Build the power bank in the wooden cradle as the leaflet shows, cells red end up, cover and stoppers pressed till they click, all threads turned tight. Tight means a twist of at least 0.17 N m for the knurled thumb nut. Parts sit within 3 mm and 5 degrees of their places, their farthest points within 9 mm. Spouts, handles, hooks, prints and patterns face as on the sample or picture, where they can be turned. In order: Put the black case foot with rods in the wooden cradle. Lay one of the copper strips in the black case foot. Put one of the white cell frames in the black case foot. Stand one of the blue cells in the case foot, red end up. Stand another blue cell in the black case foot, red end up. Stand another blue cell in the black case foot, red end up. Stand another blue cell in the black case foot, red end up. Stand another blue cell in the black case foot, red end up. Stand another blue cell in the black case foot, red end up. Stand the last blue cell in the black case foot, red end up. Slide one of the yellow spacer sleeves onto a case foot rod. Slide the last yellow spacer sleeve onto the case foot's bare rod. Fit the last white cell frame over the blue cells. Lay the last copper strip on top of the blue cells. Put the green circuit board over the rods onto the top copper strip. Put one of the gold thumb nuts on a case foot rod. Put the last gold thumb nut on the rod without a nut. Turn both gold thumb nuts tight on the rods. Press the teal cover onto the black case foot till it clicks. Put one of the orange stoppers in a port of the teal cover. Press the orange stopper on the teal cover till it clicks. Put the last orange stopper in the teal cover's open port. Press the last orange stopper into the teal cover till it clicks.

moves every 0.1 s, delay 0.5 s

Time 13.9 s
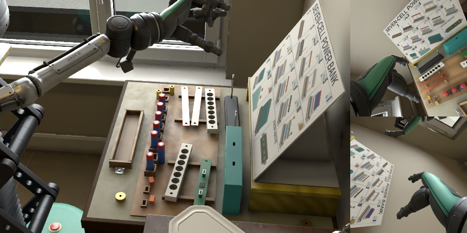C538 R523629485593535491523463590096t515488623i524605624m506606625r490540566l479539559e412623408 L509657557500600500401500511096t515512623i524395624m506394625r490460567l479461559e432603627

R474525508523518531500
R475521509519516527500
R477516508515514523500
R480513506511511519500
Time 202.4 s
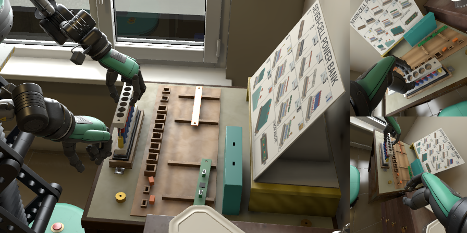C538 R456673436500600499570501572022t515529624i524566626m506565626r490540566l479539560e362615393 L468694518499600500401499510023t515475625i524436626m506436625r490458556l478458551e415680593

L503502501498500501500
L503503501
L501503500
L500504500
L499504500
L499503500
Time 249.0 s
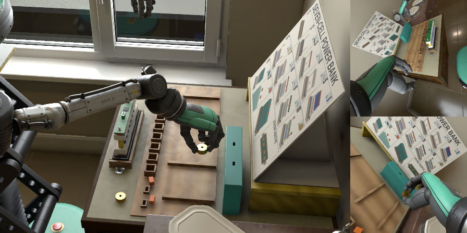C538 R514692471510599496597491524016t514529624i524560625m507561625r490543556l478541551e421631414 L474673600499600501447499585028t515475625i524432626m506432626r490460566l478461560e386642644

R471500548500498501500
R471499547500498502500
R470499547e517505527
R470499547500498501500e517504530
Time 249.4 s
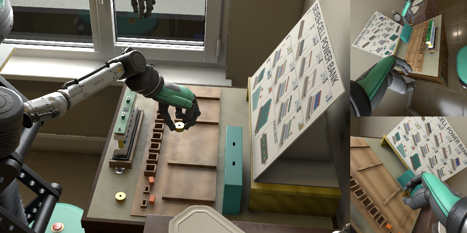C538 R501692491508600496596493527016t514529624i524560625m507561625r490543556l478541551e424633418 L474673600500600501447499585028t515475625i524432626m506432626r490460566l478461560e385642644

R471500547500498501500
R472499545500498501500
R474500540
R482504528500499501500
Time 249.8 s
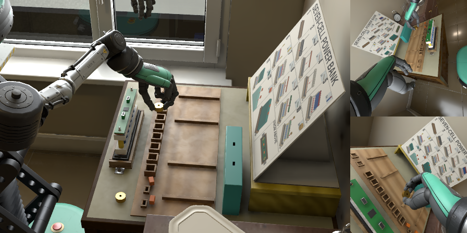C538 R488692511507600495595495529016t514529624i524560625m507561625r490543556l478541551e430636427 L474673600499600501447499585028t515475625i524432626m506432626r490460566l478461560e385642644

R490508516
R496506506
hold
Rt503516496
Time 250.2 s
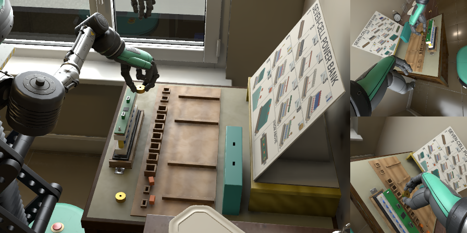C538 R476692531506600495595496532016t514529624i524560625m507561625r490543556l478541551e436639440 L474673600500600501447499585028t515475625i524432626m506432626r490460566l478461560e386642644

hold
R500500500
R500502499
R501504498
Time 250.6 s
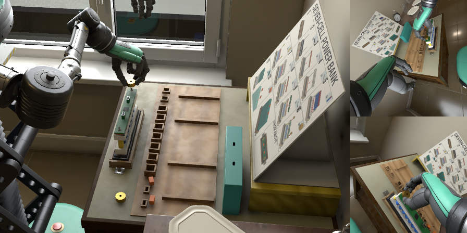C538 R470694539505600495595497532016t514529624i524560625m507561625r490543556l478541551e437642448 L474673601500600501447499585028t515475625i524432626m506432626r490460566l478461560e386642644

R501504499
R500503500
R500503500e501498501
R500504500
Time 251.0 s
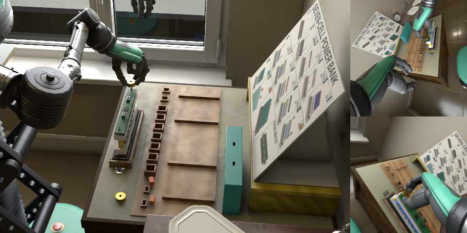C538 R470694539505600495595497532016t515529624i524560625m507560625r490543556l478541551e437642448 L474673600500600501447499585028t515475625i524432626m506432626r490460566l478461560e386642644

R500504500
R500504500
hold
R500500500
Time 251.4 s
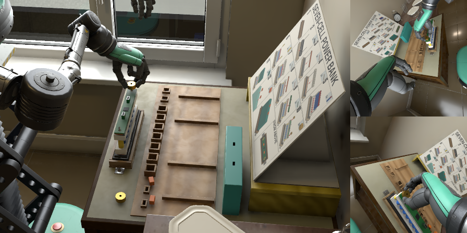C538 R471696539505600495595497532016t515529625i524560625m507560625r490543556l478541551e437643447 L474673600500600501447499585028t515475625i524432626m506432626r490460566l478461560e386643644

hold
hold
Rt501508498i499496499m500497499 L499503489499500500500t500502500i500498500m500498500
R500499500t500501500i500500501m500499500 L498507478499499500500
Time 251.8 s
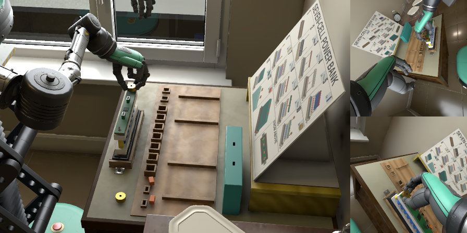C538 R471698539505600495595497532016t515529625i524560625m507560625r490543556l478541551e437643448 L474673600500600501447499585028t515475625i524432626m506432626r490460566l478461560e386643644

Rt500499500i500501500m500501500 L497511466500498500500
R500497499t500498500i500501500m500502500 L497514457500497499500
R500488498i500502499m500502499 L497515451499497499500e513483505
R500480495t500498500i500503500m500503500 L497515449498497499500e521473506
R499484485500497500500t500493500i499510500m500509500r500499502l500499502 L496514454e524477503
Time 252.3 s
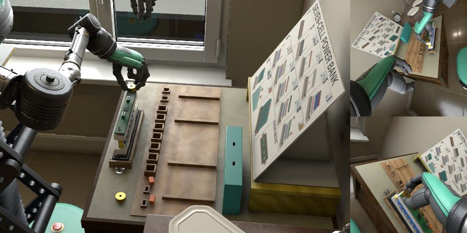C538 R471698539505600495595497532017t515529625i524560625m507561625r490543556l478541551e437643448 L473674597499600500447500585029t515475625i524431626m506431626r490460566l478461560e386643644

R498493475500494501500t500488500i499515500m500514500r500498506l500498505 L496514460499498500500e520506495
R498499466500493501500t500491500r500499505 L497513460499497499500e516535486
R498502457500491501500m499507500r500499503 L497514453498497499500
R497505449500489501500r500500502l501500502 L496515450498497499500
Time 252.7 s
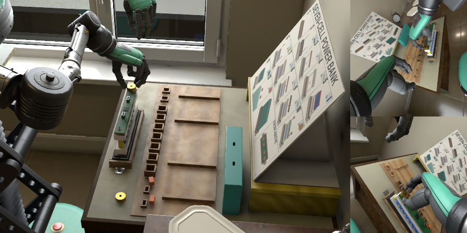C538 R471693538505600495595497532022t515526625i525562625m507563625r490543556l478541551e437641446 L472681577500600500443500582031t515477625i524430626m506430626r490460566l478461560e392635646

R497505446501489502500r500500502e466486448 L496514452
R497506446501489502500r500500502l501500502e463483452 L496512459500498499500
R497505446500489502500r500500502l500500502 L497509470500498499500
R497506447500489502500r500500502 L498506481
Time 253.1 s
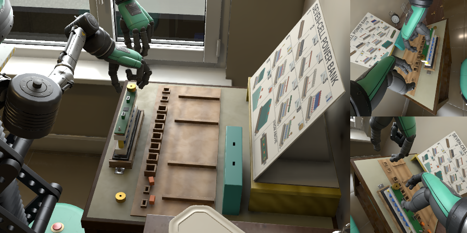C538 R470692527505600496592498540045t515516625i524576625m507576625r490541561l478539556e434639436 L471686562500600499440501580031t515477625i524430626m506430626r490460566l478461560e398640643

R497505447500489502500r500500502
R497506447500489501500
R498506446500489501500r500499501l501500501 L500500501
R498507449500489502500 L500500500
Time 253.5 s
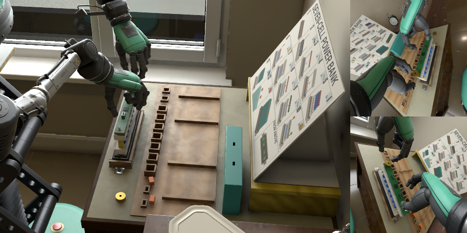C538 R469694504503600497584499555047t515516625i524577625m506577625r490541563l479539558e421633415 L470692543501600498438502578031t515477625i524430626m506430626r490460566l478461560e406658632

R498509455500488502500
R498514464500490501500
R499524475
R499532485e502504501
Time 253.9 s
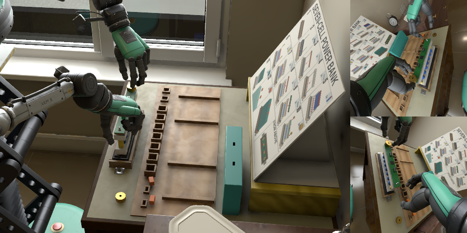C538 R467696482501600498574500567047t515516625i524577625m506577625r490541565l478539559e404628401 L470693540502600498437503578031t515477625i524430626m506430626r490460566l478461560e407662628

R499534493
R500530498
R500526500
R500518500
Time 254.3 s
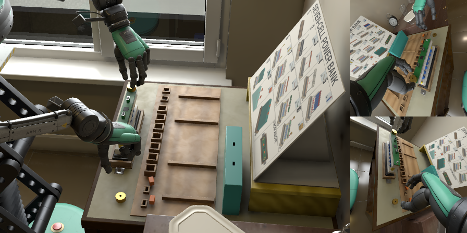C538 R467701464500600499564501577047t515516625i524577625m506577625r490540566l479539560e392625396 L470693540502600498437503578031t515477625i524430626m506430626r490460566l478461560e407662628

R499509500
hold
hold
hold
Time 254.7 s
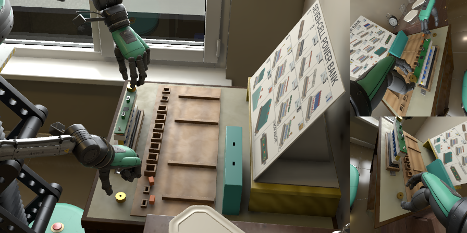C538 R467715461499600499563501577047t515516625i524577625m506577625r490540566l479539560e394627397 L470693540502600498437503578031t515477625i524430626m506430626r490460566l478461560e407662628

R500504500t500505500i500495500m500495500
R500509500500499500500t500506500
R500512501i500495500m500495500
R500510500t500506500i500495500m500495500
